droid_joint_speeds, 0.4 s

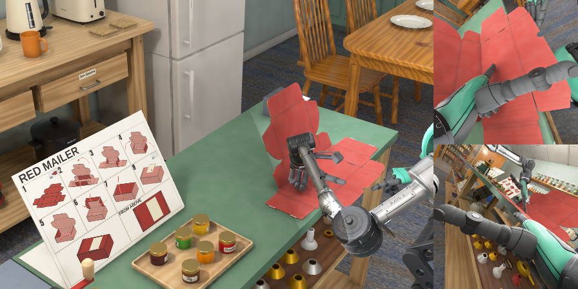R joints 20 74 -77 128 96 18 -58, 283 -91 738, 31 40 -87, 53 68 50, 71, tips 122 3 33, 26 143 97, 6 34 82, -9 30 78, -19 32 73. L joints 43 43 -42 105 68 -81 -33, 459 152 815, -6 20 -98, -27 94 21, 77, tips 122 -1 32, 28 -152 84, 6 -33 83, -8 -30 78, -19 -32 72. Torso joints 233. Base. Camera -159 1433 1805, 51 -70 -50, -80 -60 1

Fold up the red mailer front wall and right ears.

[0.05, -0.09, 0.03, -0.04, 0.23, -0.04, -0.20, 0.26, 0.000, 0.000, 0.000, 0.000, 0.000, 0.000, 0.000, 0.000, 0.000, 0.000, 0.000, 0.000, 0.000, 0.000, 0.000, 0.00, -0.01, -0.01, -0.01, -0.01, 0.01, 0.00, 0.35, 0.000, 0.000, 0.000, -0.001, -0.008, -0.010, 0.000, 0.000, 0.000, 0.000, 0.000, 0.000, 0.000, 0.000, 0.000, 0.000, 0.000, 0.000, 0.000]
